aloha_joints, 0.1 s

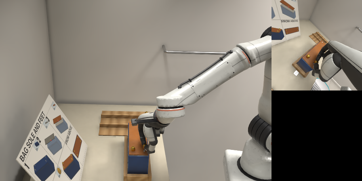R joints -28 3 118 -64 79 90, 515 89 134, 1 0 -100, 42 -91 1, 2, tips 24 50 154, 26 83 156, 9 64 89, -15 61 80, -31 60 72. Torso joints 435. Base. Camera 431 1058 862, 12 -89 -45, -99 -16 4
[-0.489, 0.045, 2.068, -1.111, 1.386, 1.572, 0.02, 0.024, 0.050, 0.154, 0.026, 0.083, 0.156, 0.009, 0.064, 0.089, -0.015, 0.061, 0.080, -0.031, 0.060, 0.072, 0.435, 0.000, 0.000, 0.000]

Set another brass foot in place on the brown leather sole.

[-0.487, 0.065, 2.066, -1.110, 1.366, 1.592, 0.00, 0.025, 0.058, 0.151, 0.027, 0.075, 0.152, 0.009, 0.064, 0.089, -0.015, 0.062, 0.079, -0.031, 0.060, 0.072, 0.435, 0.000, 0.000, 0.000]
